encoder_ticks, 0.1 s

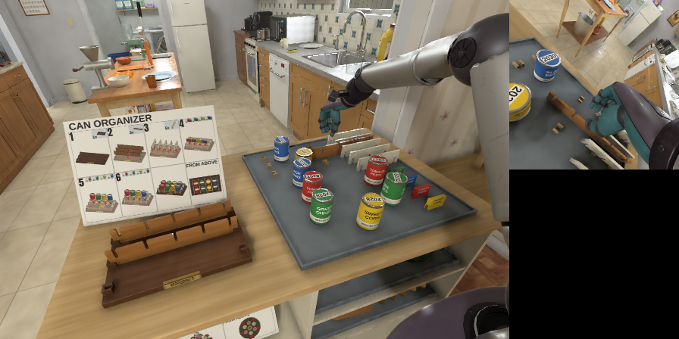R joints 15 48 4 62 20 37 -37, 743 -99 116, 0 0 -100, 98 20 0, 20, tips 15 29 124, 21 65 125, 4 65 125, -12 66 121, -28 67 109. Torso joints 673. Base. Camera 32 382 528, 79 -22 -57, -30 -95 -5
2224,2590,2093,2757,2274,2473,1622,20,15,29,124,21,65,125,4,65,125,-12,66,121,-28,67,109,673,0,0,2048

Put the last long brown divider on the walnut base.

2224,2593,2094,2761,2275,2468,1620,20,15,29,124,21,65,125,4,65,125,-12,66,121,-28,67,109,673,0,0,2048
